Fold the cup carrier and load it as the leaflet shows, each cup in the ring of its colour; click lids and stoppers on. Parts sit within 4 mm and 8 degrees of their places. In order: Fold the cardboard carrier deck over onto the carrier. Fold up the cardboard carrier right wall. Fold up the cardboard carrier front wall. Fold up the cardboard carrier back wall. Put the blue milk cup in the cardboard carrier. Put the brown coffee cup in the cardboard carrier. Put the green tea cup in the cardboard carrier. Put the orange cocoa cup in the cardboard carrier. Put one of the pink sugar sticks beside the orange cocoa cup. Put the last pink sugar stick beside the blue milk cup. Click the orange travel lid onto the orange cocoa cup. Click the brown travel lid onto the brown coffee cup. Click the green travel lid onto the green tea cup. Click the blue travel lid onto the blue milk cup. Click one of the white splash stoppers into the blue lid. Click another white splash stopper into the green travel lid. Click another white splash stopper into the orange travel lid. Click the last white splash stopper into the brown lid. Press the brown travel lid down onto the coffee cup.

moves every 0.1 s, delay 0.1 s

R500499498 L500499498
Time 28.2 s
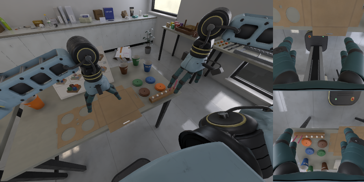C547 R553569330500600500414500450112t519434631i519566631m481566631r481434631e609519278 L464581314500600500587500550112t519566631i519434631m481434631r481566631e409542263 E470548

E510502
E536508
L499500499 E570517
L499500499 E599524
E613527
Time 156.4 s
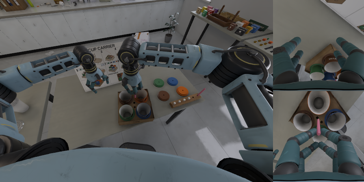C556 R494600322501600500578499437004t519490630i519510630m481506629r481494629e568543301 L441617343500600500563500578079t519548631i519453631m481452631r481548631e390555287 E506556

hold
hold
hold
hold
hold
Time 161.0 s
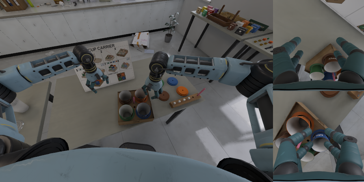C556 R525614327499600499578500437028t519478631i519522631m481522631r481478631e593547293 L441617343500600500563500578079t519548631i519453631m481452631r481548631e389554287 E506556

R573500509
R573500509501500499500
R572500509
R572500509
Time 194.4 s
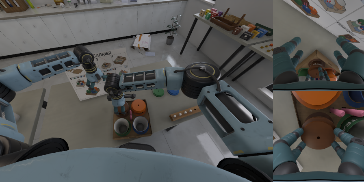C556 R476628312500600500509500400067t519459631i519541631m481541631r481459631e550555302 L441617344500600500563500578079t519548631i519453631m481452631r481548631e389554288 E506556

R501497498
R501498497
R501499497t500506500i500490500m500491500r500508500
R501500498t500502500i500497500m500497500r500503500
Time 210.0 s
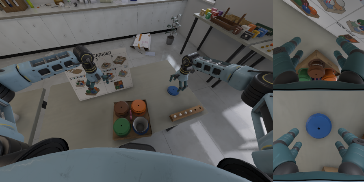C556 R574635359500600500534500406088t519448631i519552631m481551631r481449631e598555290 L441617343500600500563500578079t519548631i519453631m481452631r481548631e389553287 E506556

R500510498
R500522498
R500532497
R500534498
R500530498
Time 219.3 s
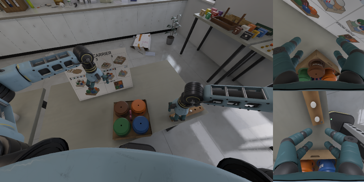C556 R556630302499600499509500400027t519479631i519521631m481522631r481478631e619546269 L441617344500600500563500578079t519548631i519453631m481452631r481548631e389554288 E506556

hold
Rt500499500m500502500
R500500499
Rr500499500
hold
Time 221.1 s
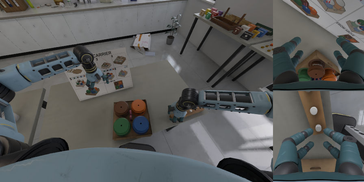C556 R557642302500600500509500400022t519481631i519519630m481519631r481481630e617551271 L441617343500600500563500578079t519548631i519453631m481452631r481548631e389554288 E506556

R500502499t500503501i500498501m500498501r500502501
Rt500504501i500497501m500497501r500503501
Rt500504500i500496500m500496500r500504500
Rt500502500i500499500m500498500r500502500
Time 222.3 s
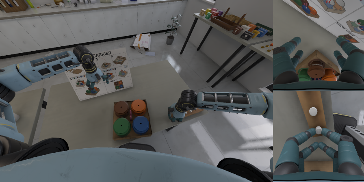C556 R557643302500600500509500400009t519488630i519513630m481506628r481494628e617551271 L441617343500600500563500578079t519548631i519453631m481452631r481548631e389554288 E506556

R478464494500509500500i500491497m500498499e494486510
R462466491500514500500t500507498i500489496m500496498r500504498e485488522
R450471488500517500500t500508496i500487495m500494497r500506497e475491533
R443474486500519500500t500509496i500485494m500492497r500508497
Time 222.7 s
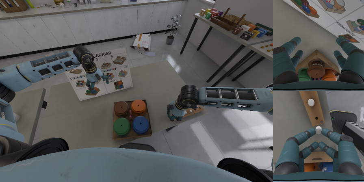C556 R551632301500600500500500400010t519488631i519513631m481507629r481493629e616547273 L441617344500600500563500578079t519548631i519453631m481452631r481548631e389554288 E506556

R441476486500519500500t500510496i500484493m500491496r500509496
R441477485500519500500t500511496i500482492m500489495r500510495
R440478485500519501500
R440478485500519501500m500490495r500510495
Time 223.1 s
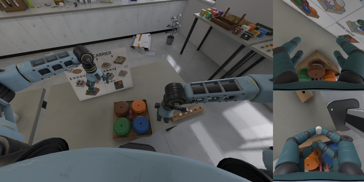C556 R533623297501600500479501402009t519488631i519513631m481506628r481494628e604545286 L441617343500600500563500578079t519548631i519453631m481452631r481548631e389553288 E506556

R441479485500519501500
R443481485499519501500e445496526
R450489486499517501500
R461500489500514501500
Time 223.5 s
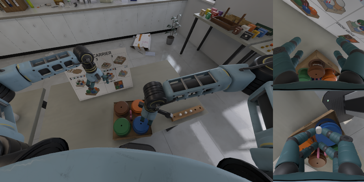C556 R513617292501600500458501409009t519488631i519513631m481506628r481494628e587545297 L441617343500600500563500578079t519548631i519453631m481452631r481548631e389554287 E506556

R475507493500509501500
R488507496500505501500
Rt500509497i500485494m500493497r500507497
Rt500505498i500490496m500498499r500502499
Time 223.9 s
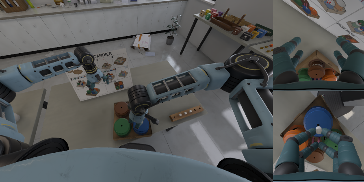C556 R502618289501600500447500415009t519488631i519513631m481506628r481494628e576547300 L441619343500600500563500578079t519548631i519453631m481452631r481548631e390554288 E506556

Rt500504499i500492497m500499500r500501500
Rm500499500r500501500
hold
Rt500505498i500493497m500499499r500501499
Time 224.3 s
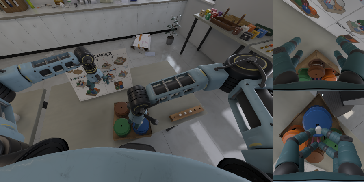C556 R502619289500600500446500416010t519487631i519513631m481507629r481493629e576547300 L441619343500600500563500578079t519548631i519453631m481452631r481548631e389554288 E506556

Ri500493498
R502499499t500504498i500494498m500500499r500500499
Ri500493498
Rt500505498i500491497m500498499r500502499
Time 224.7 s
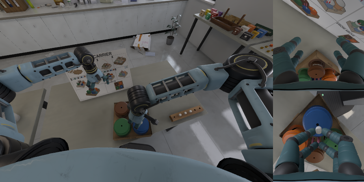C556 R502619289500600500446500416010t519488631i519514631m481507629r481493629e576547300 L441619343500600500563500578079t519548631i519453631m481452631r481548631e389554288 E506556

R501500499
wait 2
R501506501e501508501 Le501507501
R501512502
R501516502
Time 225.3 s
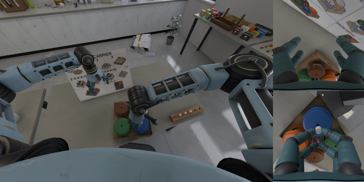C556 R502619289500600500446500416010t519487631i519513631m481507628r481493628e576547300 L441618343500600500563500578079t519548631i519453631m481452631r481548631e389554288 E506556

R501515501
R501513499
R501510499
R501506499
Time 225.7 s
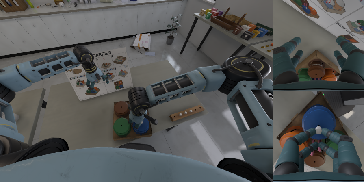C556 R502622290500600499446500416010t519487631i519513631m481507628r481493628e576549300 L441617343500600500563500578079t519548631i519453631m481452631r481548631e389554287 E506556

hold
hold
hold
R501503498
R501505498
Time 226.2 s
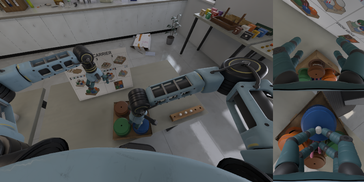C556 R502624290500600500446500416010t519487631i519513631m481507628r481493628e576550300 L441617343500600500563500578079t519548631i519453631m481452631r481548631e389554287 E506556

R501506498
Rt500504499i500493498
Rt500501500i500498499m500499500r500501500
Rt500499500i500501500m500501500r500499500
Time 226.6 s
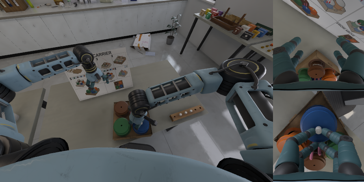C556 R502625290500600500446500416010t519487631i519513631m481507628r481493628e575551300 L441617343500600500563500578079t519548631i519453631m481452631r481548631e389554287 E506556

Rt500497500i500503500m500503500r500497500
Rt500495500i500505500m500505500r500495500
Rm500505500r500495500
Rt500496500i500504500
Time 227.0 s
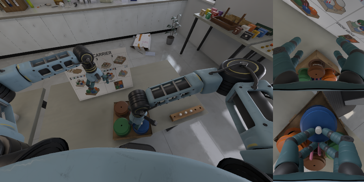C556 R502626290500600500446500416015t519485631i519516631m481509629r481490629e575551300 L441617343500600500563500578079t519548631i519453631m481452631r481548631e389554287 E506556

Ri500503500
R501499499t500498500i500501500
R501492498
R501485498
R501485498i500499500m500503501r500497501
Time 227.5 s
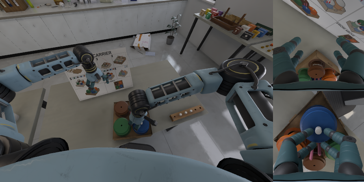C556 R502625290500600500446500416023t519481631i519520631m481513629r481487629e575551300 L441617343500600500563500578079t519548631i519453631m481452631r481548631e389554287 E506556

R501491498m500504502r500496502
Rm500505502r500495502
hold
Rt500504500i500496500m500497501r500503501
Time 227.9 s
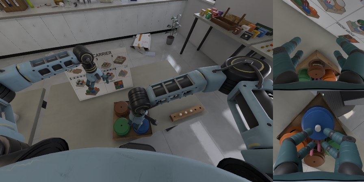C556 R502622289500600500446500416022t519481631i519519631m481517630r481483630e576549300 L441617343500600500563500578079t519548631i519453631m481452631r481548631e389554287 E506556

R501500499
Rt500504500i500496500
Rt500504500i500496500m500495500r500505500
Rt500504500i500496500m500495500r500505500
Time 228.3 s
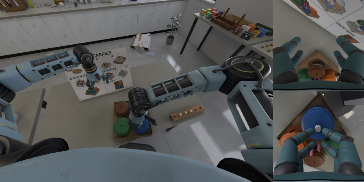C556 R502622289500600500446500416014t519485631i519515631m481514631r481486631e576549300 L441617343500600500563500578079t519548631i519453631m481452631r481548631e389554287 E506556

Rt500504500i500496500m500495500r500505500
Rt500504500i500496500m500495500r500505500
Rt500504500i500496500m500495500r500505500
Rt500504500i500496500m500496500r500505500
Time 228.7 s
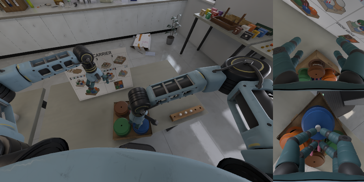C556 R502622289500600500446500416005t519490631i519510631m481508631r481492631e576549300 L441617343500600500563500578079t519548631i519453631m481452631r481548631e389554287 E506556

Rt500505500i500496500m500497500
Rt500504500i500496500
R501500499t500502499i500496499m500494498r500506498
R501501499t500506497i500490495m500487494r500512494
R501505499t500503499i500494498m500492497r500507497
